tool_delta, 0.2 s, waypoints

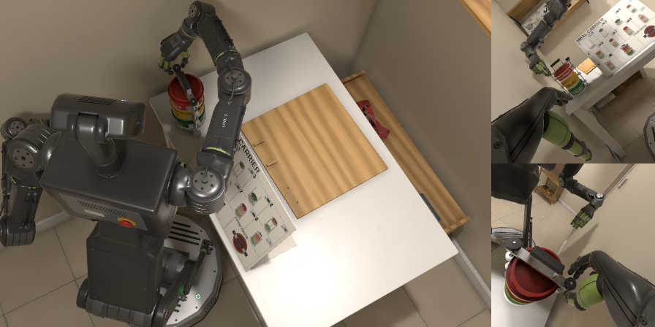R -170 1426 944, -1 100 -1, -88 -1 -47, 30, tips 15 24 124, 24 70 125, 6 70 125, -10 40 66, -22 39 60. L -461 1506 724, 35 93 13, -86 37 -35, 96, tips 15 12 123, 21 -106 124, 4 -106 125, -13 -107 122, -28 -104 102. Base. Camera 1650, 4 92 39, 100 -4 0

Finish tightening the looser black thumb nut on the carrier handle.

R499501500500500500489t500505500i500491500m500495500r500500499l500500500 L499501500 B500500500
